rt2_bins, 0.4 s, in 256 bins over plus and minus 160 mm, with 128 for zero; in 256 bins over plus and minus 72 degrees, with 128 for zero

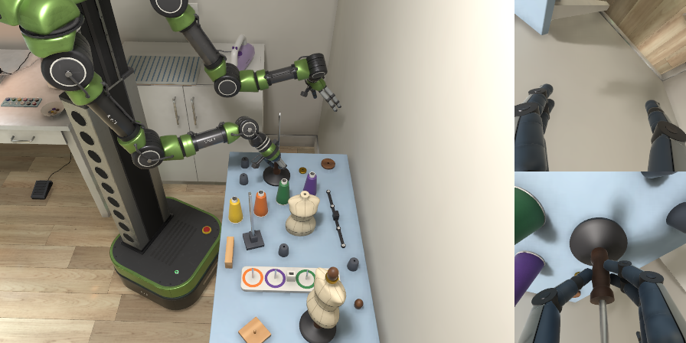R 494 197 854, 10 40 -91, -96 28 1, 16, tips 0 -18 144, 12 13 145, -12 17 146. L 545 576 917, 40 24 -88, -83 51 -24, 126, tips 0 75 145, 12 -74 147, -12 -74 147. Base. Camera 911 -794 1977, -31 60 -74, 89 45 0

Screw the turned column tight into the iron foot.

0 127 129 128 128 127 46 255 128 131 126 128 126 127 128 126 127 128 128 128 128 128 128 0 128 128 128 128 128 128 128 128 128 128 128 128
